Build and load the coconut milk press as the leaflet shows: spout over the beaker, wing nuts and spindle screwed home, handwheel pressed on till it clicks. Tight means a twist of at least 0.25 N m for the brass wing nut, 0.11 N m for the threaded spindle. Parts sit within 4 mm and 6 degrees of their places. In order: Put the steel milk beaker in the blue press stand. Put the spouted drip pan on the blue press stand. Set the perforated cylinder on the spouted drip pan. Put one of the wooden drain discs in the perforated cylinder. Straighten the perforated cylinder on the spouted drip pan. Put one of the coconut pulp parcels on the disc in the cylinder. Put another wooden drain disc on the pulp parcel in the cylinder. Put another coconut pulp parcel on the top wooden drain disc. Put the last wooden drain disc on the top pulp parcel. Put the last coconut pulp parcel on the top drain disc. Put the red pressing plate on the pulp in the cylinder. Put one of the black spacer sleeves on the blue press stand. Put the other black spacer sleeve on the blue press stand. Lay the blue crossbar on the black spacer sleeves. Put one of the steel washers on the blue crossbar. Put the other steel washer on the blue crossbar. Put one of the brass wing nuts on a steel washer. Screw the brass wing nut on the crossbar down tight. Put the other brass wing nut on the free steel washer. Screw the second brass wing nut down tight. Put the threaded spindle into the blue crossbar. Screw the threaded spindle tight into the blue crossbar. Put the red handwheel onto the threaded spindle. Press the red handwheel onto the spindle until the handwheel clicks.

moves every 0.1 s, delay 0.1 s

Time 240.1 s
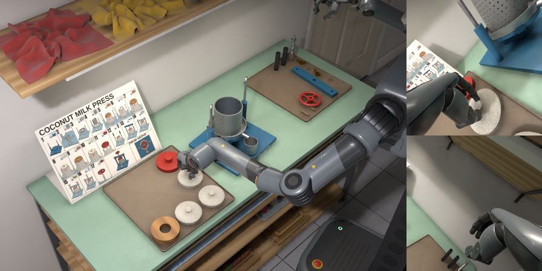C545 R619767698470593519423464553027t517525623i525568624m506568625r487540566e728778662 L485853559490600499542503409008t516472623i525440625m506455564r486457556e567785487

R527501513499502499500
R514501507
hold
hold
R499500500
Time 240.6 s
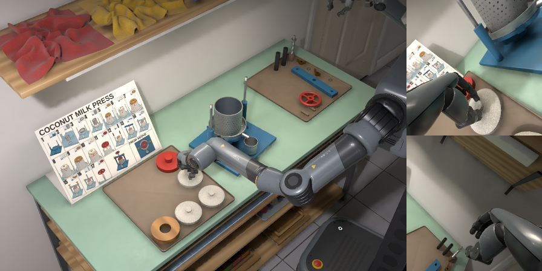C545 R632767704472594519424466555027t517525623i525568624m506568625r487540566e733783656 L485853559490600499542503409008t516472623i525440625m506455563r486457556e567785487

L500502499
L501499499
L501495499
L500489499
L500483500
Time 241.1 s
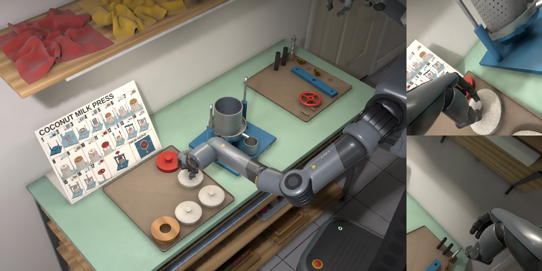C545 R632767704472594519424466555027t517525623i525568624m506568625r487540566e732783656 L485852559491600498542503409008t516472623i525440625m506455563r486457556e567785486

L505476502
L510469504
L517460506
L523455508
L526451509500499500500
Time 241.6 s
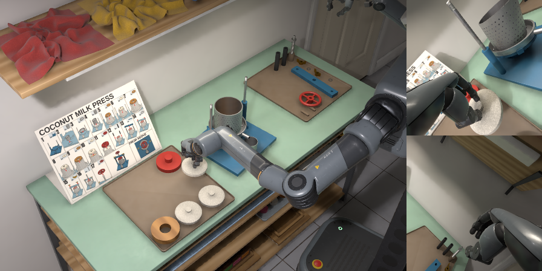C545 R632767704472594519424466555027t517525623i525568624m506568625r487540566e732783656 L491833562490599499542503409008t516472623i525441625m506455563r486457556e568777478

L526452510
L526452510
L527452511
L529454515501499499500
L531459521
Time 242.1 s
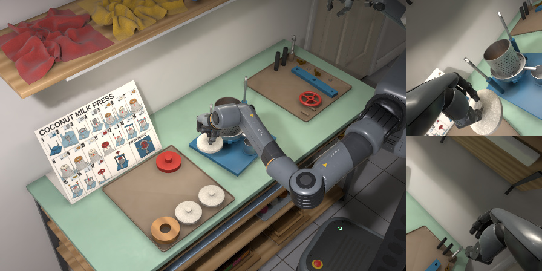C545 R632767704472594519424466555027t517525623i525568624m506568625r487540566e732783656 L506808568490599499544503410008t516472623i525441625m506455563r486457556e569767472

L532468529
L532478537
L532489543t505483495i499516494
L530496546
L520499550500499500500
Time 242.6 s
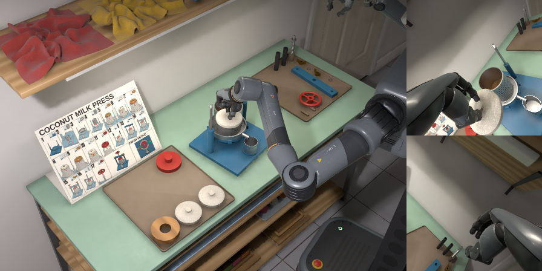C545 R632767704472594519424466555027t517525623i525568624m506568625r487540566e732783656 L523798588490600499544503410008t516472623i525440625m506455563r486457556e563770482

L508500552
L495501549
L486504543
L487511528
L493517512
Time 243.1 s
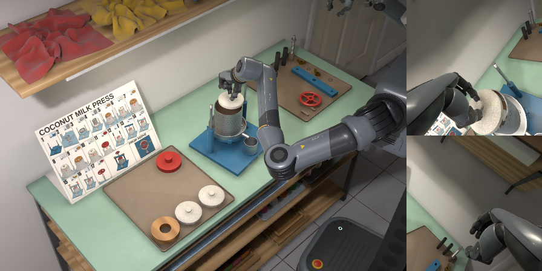C545 R632767704472594519424466555027t517525623i525568624m506568625r487540566e732783656 L522799610491600498545503411008t517472623i525440625m506455563r486457556e556774502

L497513502
hold
hold
hold
hold
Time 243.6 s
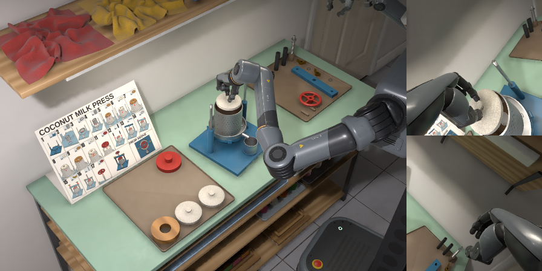C545 R632767704472594519424466555027t517525623i525568624m506568625r487540566e732783656 L520803612490600499545503411008t517472623i525440625m506455563r486457556e556777506

hold
hold
L500508499
L500516500
L500521500
L500521500
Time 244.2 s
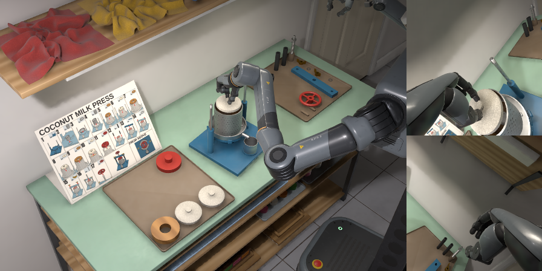C545 R632767704472594519424466555027t517525623i525568624m506568625r487540566e732783656 L520808612490600499545504411008t517472623i525440625m506455563r486457556e557779505

L500520499
L500519499501499500500e503505497
L501520500
L500520500
L500520500
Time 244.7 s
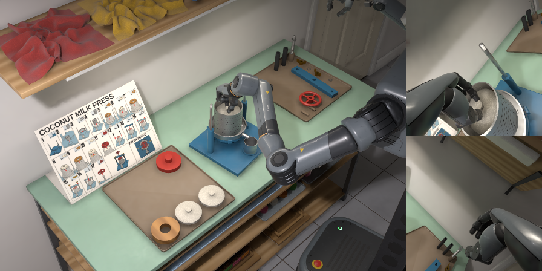C545 R632767704472594519424466555027t517525623i525568624m506568625r487540566e732783656 L520818612491600499546504411008t517472623i525440625m506455563r486457556e559782504

L500520500
L500519500501501500500
L500518499
L501515499
L501509500
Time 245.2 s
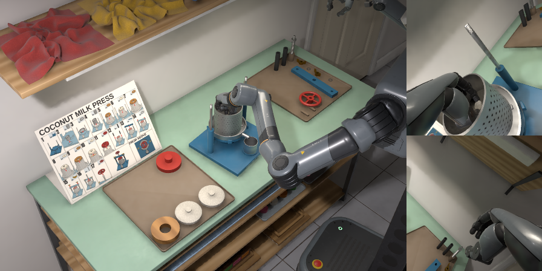C545 R632767704472594519424466555027t517525623i525568624m506568625r487540566e732783656 L521829611491600500545504411008t517472623i525440625m506455563r486457556e561786504

L500504500
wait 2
L500500500t502487497i499513496
Lt501496499i500504499
Lt500501500i500499500
Lt500501500
Lt500502500i500498500
Lt500502500i500498500
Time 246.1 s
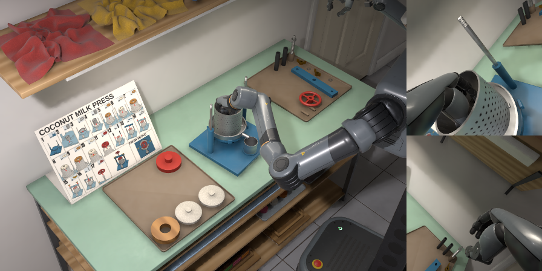C545 R632767704472594519424466555027t517525623i525568624m506568625r487540566e732783656 L521831612491600500545505411012t516475623i525438625m506455563r486457556e561787504

Lt501504500i501494500m500500502r500501502
Lm500501505r500501505
Lt501502500m500502507r500501505
Lm500501507r500501505
Lm500500506r500501505
Lr500501505
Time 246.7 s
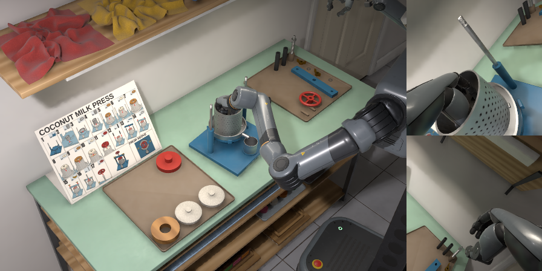C545 R632767704472594519424466555027t517525623i525568624m506568625r487540566e732783656 L521831612491600500545505411017t517478623i525432625m506457570r487458561e561787504

Lm500500503
hold
Lm500500501
L500499500
L500493500
L500486500
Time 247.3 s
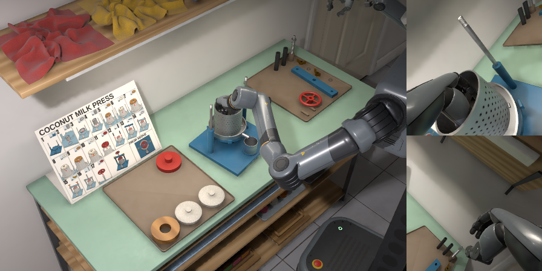C545 R632767704472594519424466555027t517525623i525568624m506568625r487540566e732783656 L521831612491600500545505411017t517478623i525432625m506457575r487459566e561787504

L500476500t500498500
L500468500
L500460500
L501459496500499500500t500502500i500497499
L504469481500495500500t500507500i501493499
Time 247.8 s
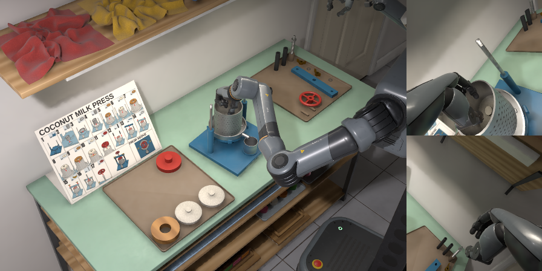C545 R632767704472594519424466555027t517525623i525568624m506568625r487540566e732783656 L520815612490600501545505411015t517476623i525432625m506457575r487459566e558780503

L508484464500490500500i501493500
L509494452501488500500
L508498446501486500500
L504501444501486500500e521485451
R500500500 L499501444501485500500
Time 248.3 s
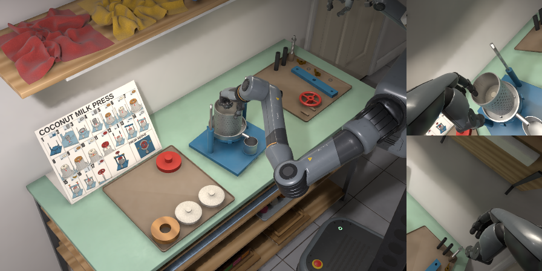C545 R632767704472594519424466555027t517525623i525568624m506568625r487540566e732783656 L524808590490599500562507422026t517483623i526425625m506457575r487459566e566776481

L492501446500485500500
L486501447500486500500
L482501448501486500500
L480501447501486500500
L479501448500486501500
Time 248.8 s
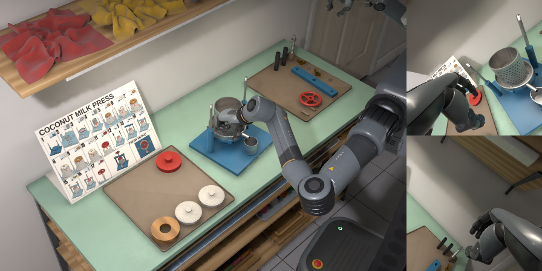C545 R632767704472594519424466555027t517525623i525568624m506568625r487540566e732783656 L519808564489599500579508439026t517483623i526425625m506457575r487459566e576767465

L479501449500486501500
L478502449500485501500
L478504450500485501500
L476510451500485501500
L474516454500485501500
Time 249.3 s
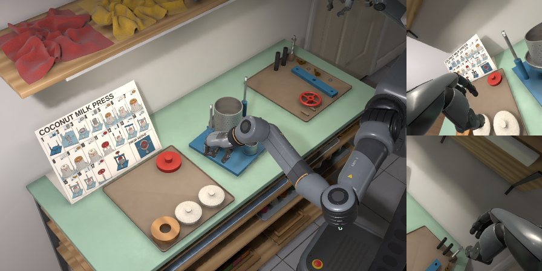C545 R632767704472594519424466555027t517525623i525568624m506568625r487540566e732783656 L506809534488599498593511464026t517483623i526425625m506457575r487459566e591767454

L472523459500485501500
L471529463500485501500
L471533468500486501500e496515508
L471536471500486502500e493517511
L471537472500486502500
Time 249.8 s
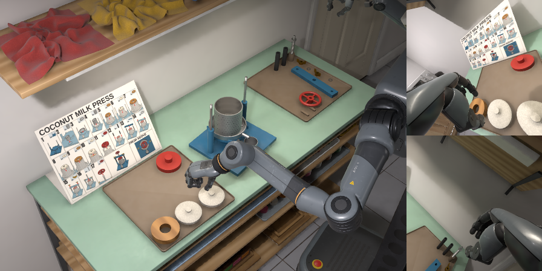C545 R632767704472594519424466555027t517525623i525568624m506568625r487540566e732783656 L492821515488599496599511488026t517483623i526425625m506457575r487459566e591773456

L471537473500486502500
L471536473500486502500
L473536475500487501500
L482532483500492501500
L490526492500496501500
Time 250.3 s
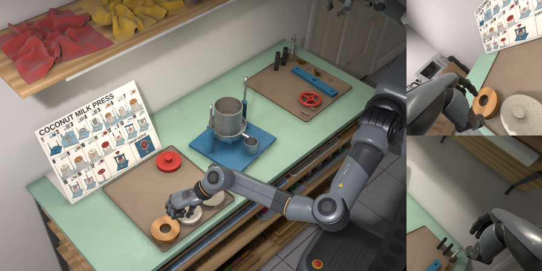C545 R632767704472594519424466555027t517525623i525568624m506568625r487540566e732783656 L476843499488599492598513515026t517483623i526425625m506456575r487459566e586787467

L496514498500498501500
L499504500
hold
hold
hold
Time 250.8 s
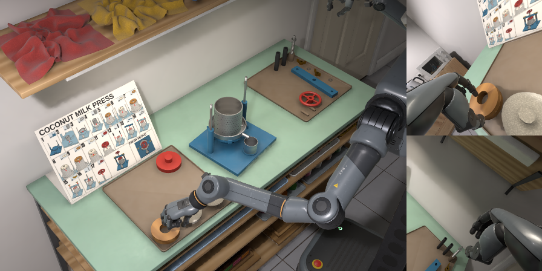C545 R632767704472594519424466555027t517525623i525568624m506568625r487540566e732783656 L474848497487599492597514517026t517483623i526425625m506457575r487459566e585789469

hold
hold
L501508500
L501516499500501501500
L501519499
L500515499
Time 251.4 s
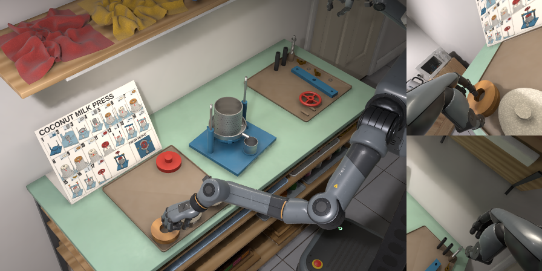C545 R632767704472594519424466555027t517525623i525568624m506568625r487540566e732783656 L474853497486599492597515516026t517483623i526425625m506457575r487459566e586791470

L500509500
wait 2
Lt500497500i500503500
Lt500495500i500505500
Li500505500
Lt500496500i500506500
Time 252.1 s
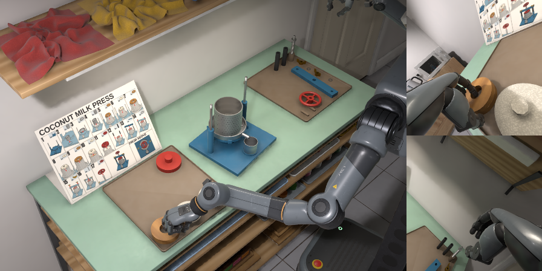C545 R632767704472594519424466555027t517525623i525568624m506568625r487540566e732783656 L474856497486599492597515516021t517480623i526428625m506457575r487459566e586792471

Lt500497500i500506500
Lt500497500i500506500
Lt500497500i500506500
Lt499500500i500502499
Lt500496499i499505498m500500499r500500499
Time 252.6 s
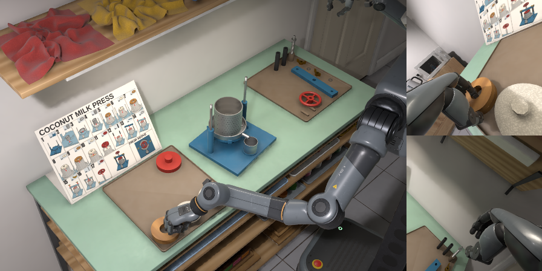C545 R632767704472594519424466555027t517525623i525568624m506568625r487540566e732783656 L474855497486599492597515516015t517477624i525434626m506457575r487459566e586792471

Lt501491498i499509497m500500497r500500497
Lt501489498i499510497
Lm500500497r500500497
Lt502490498i499510497m500500497r500500497
Lm500500497
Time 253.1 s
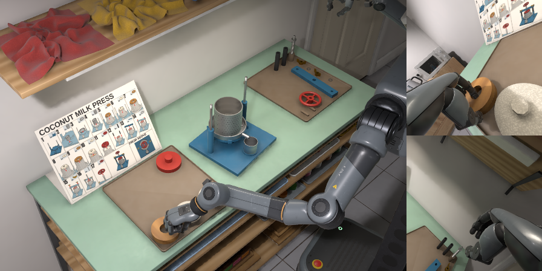C545 R632767704472594519424466555027t517525623i525568624m506568625r487540566e732783656 L474856497486599492597515516013t516476623i525436625m506456572r487459563e586792471

Lm500500497r500500497
L500499500
L500496500t502492499i499508498m500500497r500499497
L500491500t502495499i500505499m500500497
L501485500t502496499i500504499r500499499e499490492
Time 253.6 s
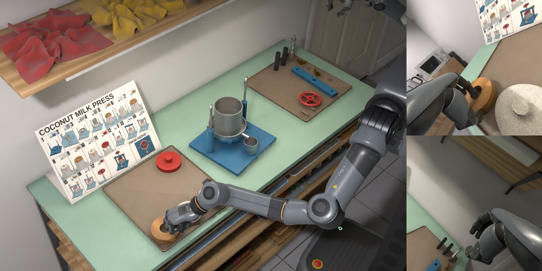C545 R632767704472594519424466555027t517525623i525568624m506568625r487540566e732783656 L474854497486599492597515516014t517476623i525435625m506456567r487459558e586792470

L502478501500501499500m500499500
L507472506499506498500r500500501
L512466513498512497500i500505499
L517463517497516495500m500500501r500500501
L519461519496517494500t500494499i499506498
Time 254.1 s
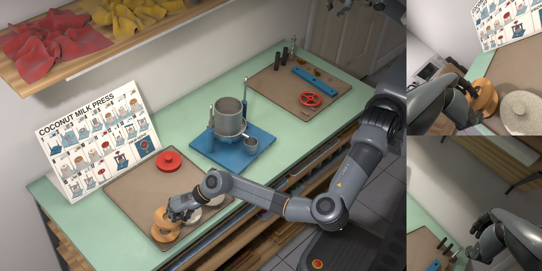C545 R632767704472594519424466555027t517525623i525568624m506568625r487540566e732783656 L479839502489599491599511501015t517476623i525435625m506455567r487458559e586780462

L520461521496518494500t500493499i499508498m500500499r500500499
L520461521496518494500t500492499m500500498r500499498
L520461521496518493500t501491499i499509498m500500497
L520461520496518493500t502490498i499510497
L519460521497519494500r500500499
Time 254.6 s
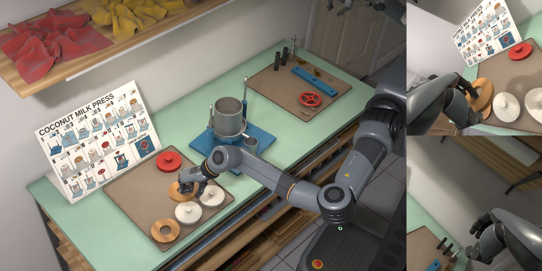C545 R632767704472594519424466555027t517525623i525568624m506568625r487540566e732783656 L489820512495599487596500471014t516476623i525436625m506456565r486457557e586766457

L519461521497518494500
L519463522496518494500t502490498m500499499
L519466524496518494500e493477503
L519471527496518495500
L519476531495518495500
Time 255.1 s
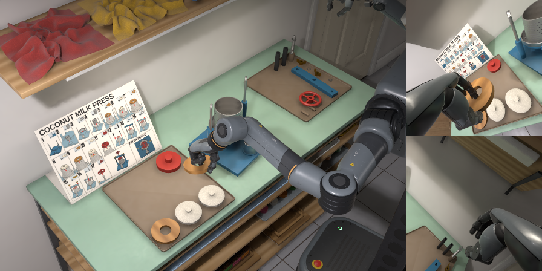C545 R632767704472594519424466555027t517525623i525568624m506568625r487540566e732783656 L501800525500598479578487439014t516476623i525436625m506455563r486457557e583750457

L518482536495518496500
L518488538495518497500
L516493535495516497500e484479516
L513497531496513498500e482507514
L512499531496512499500t502491499i499508498e479527515
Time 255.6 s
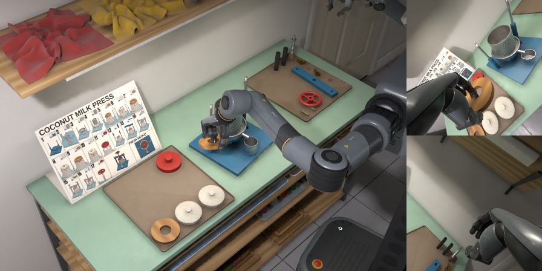C545 R632767704472594519424466555027t517525623i525568624m506568625r487540566e732783656 L510794544498595470556476420014t516476623i525436625m506455563r486457557e575741464

L514501536496514498500t502493499i499507498
L516500543495517498500t502496499i499504499m500501501r500500501
L518500546494518498500m500501502r500500502
L519499547494518498500m500501503r500501502
L517499546494518499500r500501502
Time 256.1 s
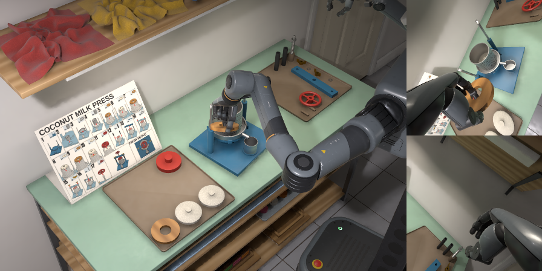C545 R632767704472594519424466555027t517525623i525568624m506568625r487540566e732783657 L518794565491592462529466410015t517477623i525435625m506456565r487458558e561757480

L514500546494518499500
L510500545494518499500m500500501
L505500546494518500500
L500500547494518501500t501493499i500506498
L496500546494518501500t501492499i499507498m500500499r500499499
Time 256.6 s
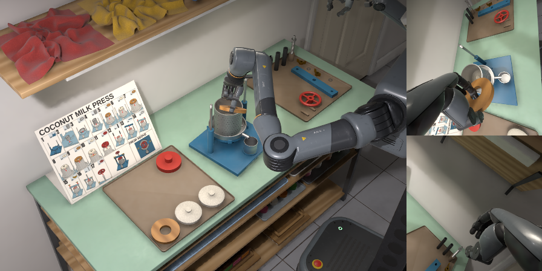C545 R632767704472594519424466555027t517525623i525568624m506568625r487540566e732783656 L522794587479588457500456410015t517477623i525435625m506456567r487458559e553762501

L494500545495518501500t501491499i499508498m500500498r500499498
L492502543495517501500t501491498i499509497
L494507531496512501500t501490498i499510497m500499498
L496512517498507501500r500500499
L498510506
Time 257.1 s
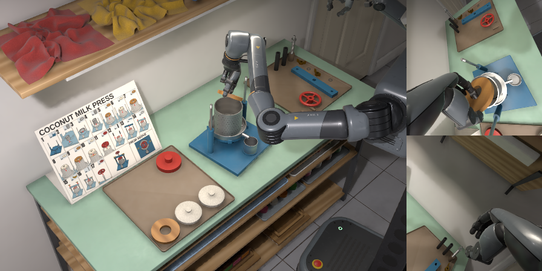C545 R632767704472594519424466555027t517525623i525568624m506568625r487540566e732783656 L519797609466583456476447419014t517476623i525435625m506455564r486458557e550761528

L499504500501501501500t502492499i499508498m500500499
L500500499t502493499i499507498
Lt502496499i500504499m500500501
Lm500501502r500500502
Lt501496499m500501503r500501502
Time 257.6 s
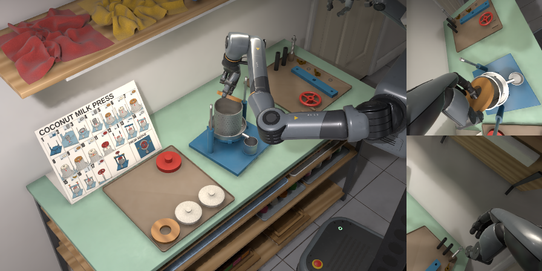C545 R632767704472594519424466555027t517525623i525568624m506568625r487540566e732783656 L519798609464583457476447419015t517476623i525435625m506455564r486458557e550762528

Lr500501502
hold
hold
hold
L500510499
L500520499500499499500
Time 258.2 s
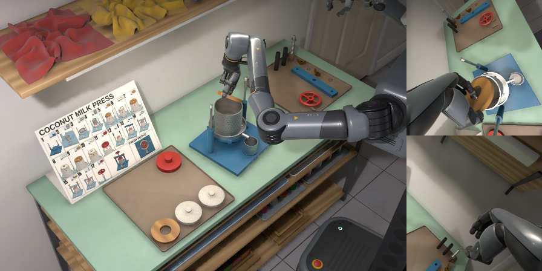C545 R632767704472594519424466555027t517525623i525568624m506568625r487540566e732783656 L519798609465583457476447419014t517476623i525435625m506456566r487459559e550762528

L500524498
L500523499
L501522499
L500519499
L500518500
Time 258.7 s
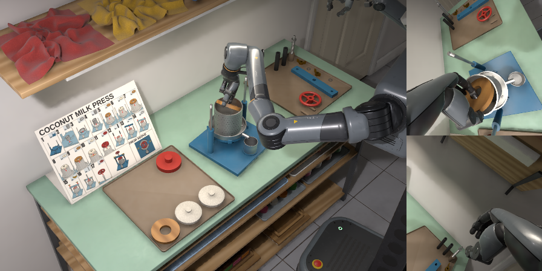C545 R632767704472594519424466555027t517525623i525568624m506568625r487540566e732783656 L519811608466583456476447418014t517476623i525435625m506456566r487459559e552767527

L500516500
L500514500
L500512499
L500507499
L500502500
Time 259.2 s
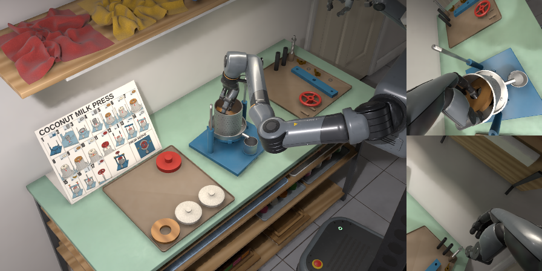C545 R632767704472594519424466555027t517525623i525568624m506568625r487540566e732783656 L519819608466583456476447418014t517476623i525435625m506456566r487459559e552770526

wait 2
Lt500498500i500502500
Lt500501500i500501500
Li500499500
Lt500502500i500498500
Lt500502500i500498500
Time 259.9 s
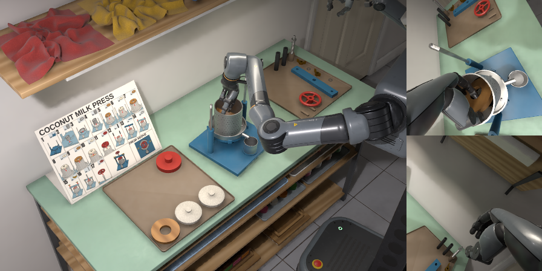C545 R632767704472594519424466555027t517525623i525568624m506568625r487540566e732783656 L519819608466583456476447418016t517478623i525434625m506456566r487459559e552770526

Li500498500
Lt500501500i500497500m500500503r500501503
Lt500499500m500500505r500501505
Lm500500506r500501505
Lm500500505r500500504
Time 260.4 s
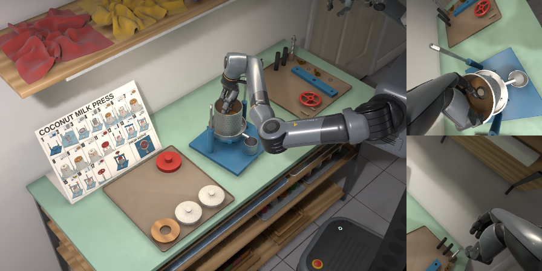C545 R632767704472594519424466555027t517525623i525568624m506568625r487540566e732783656 L519819608466583456476447418019t517479623i526430625m506456570r487460563e552770526

Lr500500503
Lm500500502
hold
L501497501m500500501
L502491502
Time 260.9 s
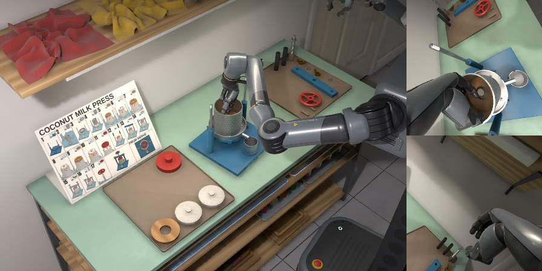C545 R632767704472594519424466555027t517525623i525568624m506568625r487540566e732783656 L519819608466583456476447418019t517478623i526430625m506456574r487460566e552770526

L502483503e497489503
L502475503500499500500
L502468498502496499500
L503465490505491498500
L505472476507488498500
